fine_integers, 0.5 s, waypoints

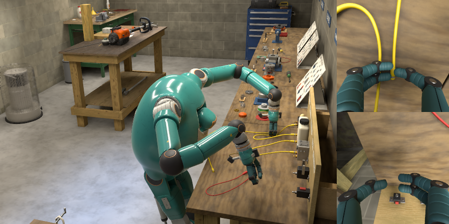R 438 -346 104, 41 -10 -90, 2 99 -10, 21, tips 0 -20 129, 12 18 130, -12 18 130. L 457 325 0, 1 0 -100, -12 99 -1, 2, tips 0 11 129, 12 -8 131, -12 -10 129. Base. Camera 520 -1679 954, -30 88 -38, 95 31 -3
43795,-34642,10427,33,27097,-1393,2053,0,-1951,12917,1152,1812,13006,-1151,1812,13006,45745,32500,16,-1957,31292,-80,235,0,1060,12859,1152,-765,13054,-1151,-1004,12947,0,0,0

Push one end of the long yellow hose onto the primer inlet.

43824,-34604,10428,32,27100,-1399,2088,0,-1973,12930,1151,1840,13020,-1151,1840,13020,45637,32628,2363,-1806,31009,-49,0,0,-138,12053,1151,356,12390,-1152,-8,12442,-2,0,0
